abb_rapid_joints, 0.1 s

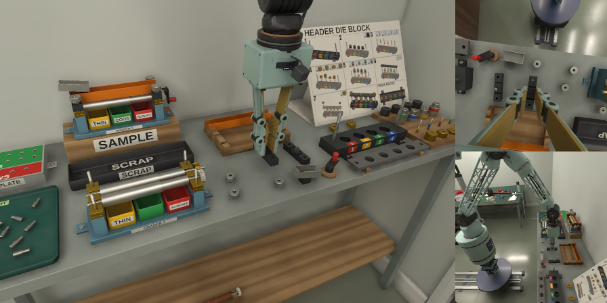R joints 11 42 106 0 32 -10, 775 -145 68, 1 0 -100, 1 100 0, 21. Torso joints 147. Base. Camera 235 219 472, 75 -36 -56, -42 -91 3
MoveAbsJ [11.0,41.8,105.9,0.1,31.9,-10.3], vmax, fine, tool0;
g_MoveTo 21.2;
Set_torso [147.5];
Set_base [0.0,0.0,0.0];

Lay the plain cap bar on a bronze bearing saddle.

MoveAbsJ [7.8,39.3,107.3,-0.2,33.4,-7.0], vmax, fine, tool0;
g_MoveTo 12.2;
Set_base [-0.1,-0.1,0.0];
